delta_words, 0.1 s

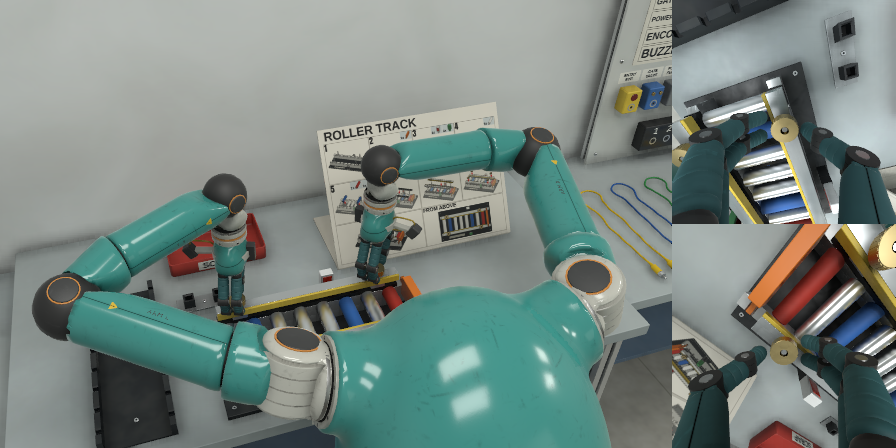R 83 892 996, 0 100 0, -43 0 -90, 37, tips 0 -28 146, 12 26 147, -12 26 147. L -179 892 908, 0 100 0, 5 0 100, 36, tips 0 27 145, 12 -26 146, -12 -26 146. Base. Camera 1003, 0 62 78, 100 0 0

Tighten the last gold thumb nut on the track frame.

R ccw 28 close 1t500500500i500500500m500500500 L ccw 28 open 1t500499500i500500500m500501500 B500500500
